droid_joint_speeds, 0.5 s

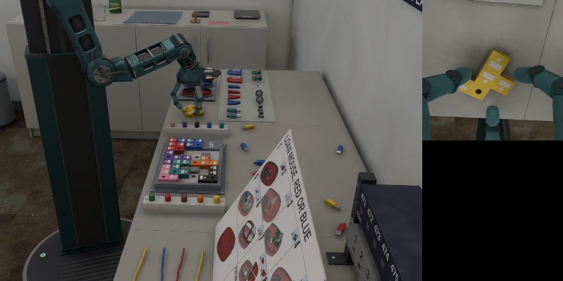R joints -99 10 96 23 -73 145, -22 401 35, 0 0 -100, 69 -73 0, 61, tips 0 -39 152, 33 19 152, -34 19 152. Torso joints 724. Base. Camera 1410 22 687, -84 27 -47, 30 95 0

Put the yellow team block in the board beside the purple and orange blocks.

[0.00, -0.01, -0.09, 0.01, 0.09, -0.04, 0.74, 0.000, 0.024, 0.000, -0.019, -0.011, 0.000, 0.019, -0.011, 0.000, 0.000, 0.000, 0.000, 0.000]
